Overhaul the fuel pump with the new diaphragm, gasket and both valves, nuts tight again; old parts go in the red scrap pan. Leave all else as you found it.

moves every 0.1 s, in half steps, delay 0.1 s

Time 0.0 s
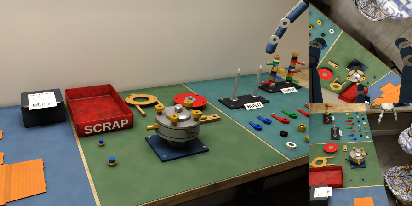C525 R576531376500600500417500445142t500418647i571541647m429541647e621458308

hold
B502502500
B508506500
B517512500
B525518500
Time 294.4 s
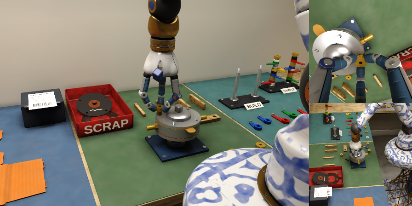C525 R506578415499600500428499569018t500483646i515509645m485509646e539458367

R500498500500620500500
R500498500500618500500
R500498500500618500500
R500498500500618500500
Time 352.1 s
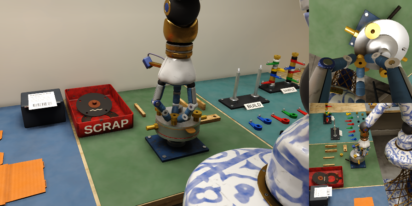C525 R514578402500600500599500514016t500484645i514507645m486508645e536453353

R500500500500618500500t500512494i484493492
R500500500500618500500
R500500500500618500500
R500500500499618498500
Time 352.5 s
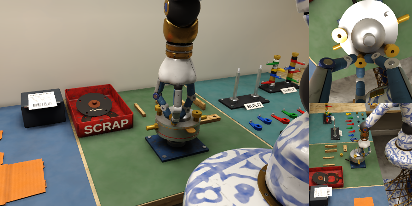C525 R514578402500600501580500441018t500484646i514509646m485508645e532454351

R500500500499610498500e451514472
R499500498500570500500
R499500498502524499500
R500500500500504500500i482491490
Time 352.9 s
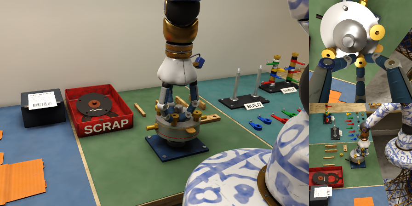C525 R514578402500600501529501404018t500483646i515509646m485509645e525456346

hold
hold
R500498500500492500500t500510495i487493492m513492493e494502494
R500498500500486500500t500504499i495497498m504497498e493502493
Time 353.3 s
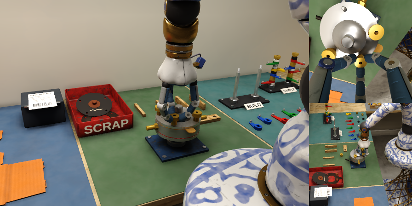C525 R514578402500600501531501405019t500483646i514509646m485508645e524456346

R500498500500472500500t500499500i501500500m500501500
R500498500500456500500t500499500i501500500m499501500
R500496500500426500500t500498500i502501500m499501500
R499496498500398500500t500498500i502501500m499501500
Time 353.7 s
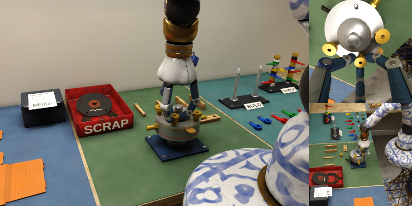C525 R514578402500600501561500421023t500480646i517511646m483509646e526455347

R500498500500384500500t500498499m498502499
R501498502500382500500m499501499
R500498500500384500500t500499500i502501500m499501500
R500500500498382501500t500498501m499501501
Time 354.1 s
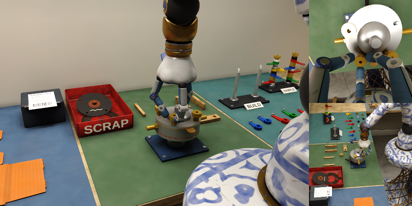C525 R514577402501600501599499485026t500479646i518511646m482510645e531454349

R500500500498382501500
R500500500500382500500i501500500m499501501
R500500500500384500500i501500500
R500500500498384501500
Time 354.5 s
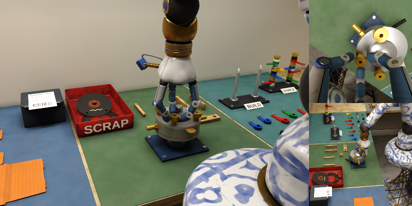C525 R514577402501600501566499575030t500477647i520512646m480512646e536453352

R500498500498382501500
R500498500501384502500
R500500500500384500500
R502500499500384500500
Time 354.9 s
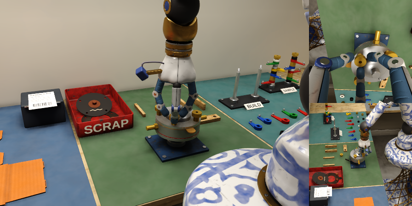C525 R514577402500600501484499599030t500477647i520512646m480512646e540452355

R500500500500382500500
R500500500500384500500
R500500500499382498500
R501500502499382498500
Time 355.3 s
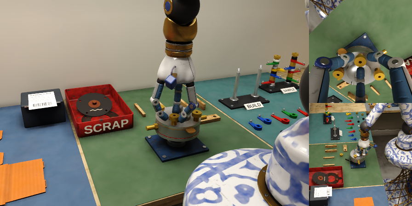C525 R514577402500600501420499560030t500477647i520512646m480512646e542452356

R500500500498382501500
R500500500498384501500
R500500500500384500500
R500498500500384500500
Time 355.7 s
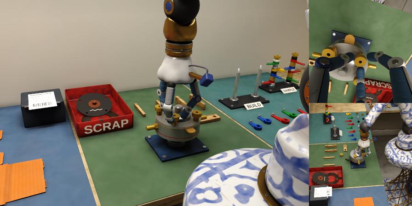C525 R514577402500600500403500476030t500477647i520512646m480512646e546453359

R502498499500382500500
R500500500500382500500
R500500500500384500500
R500500500501384502500
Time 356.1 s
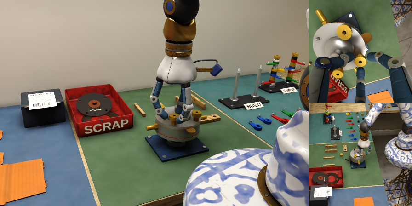C525 R514577401500600500457500410030t500477647i520512646m480512646e549453361

R500500500501384502500
R500500500500382500500
R500500500499382498500e529508522
R502502499500392500500e544512534
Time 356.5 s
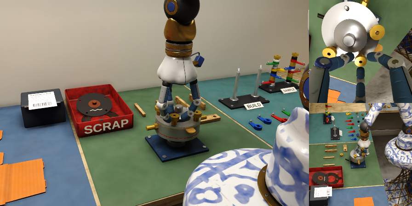C525 R514577401500600500552500415030t500477647i520512646m480512646e555454365

R501502502500432500500
R501500502
hold
hold
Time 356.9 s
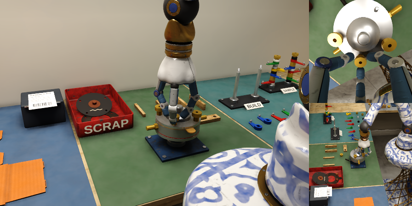C525 R514578401500600500575500434030t500477647i520512646m480512646e559455368

hold
hold
R500500500498504501500t500505500i496497500m504498500e509504506
R500502500498508501500e510506508
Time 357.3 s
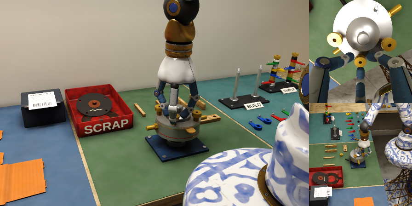C525 R514578401500600500575500434030t500477647i520512646m480512646e559455368

R500502500500510500500t500505500m504497500e508504505
R499500498500512500500t500501500i499500500m501499500e505502504
R500500500500516500500t500505498i495497497m505496497
R500500500500526500500t500509495i489494494m510494494
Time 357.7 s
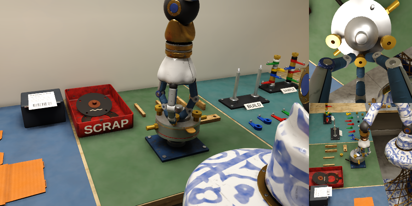C525 R514578401500600500568500426022t500481647i517509646m484510647e561456369

R500500500500560500500t500511495i487493493m512493493
R500500500500598500500
R500498500500614500500i487493494m512492494
R500498500500618500500t500511495i486492493m514491493
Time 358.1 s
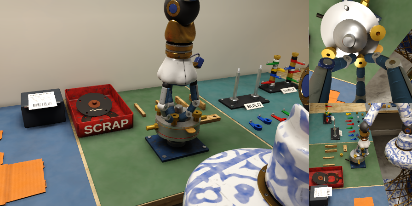C525 R514578402499600500511500401019t500483646i516509645m485509645e556455366

R500498500502620499500t500513493i484491491m515490491
R500498500502620499500i483491490m516490490
R500498500500618500500
R500498500500618500500m516490491
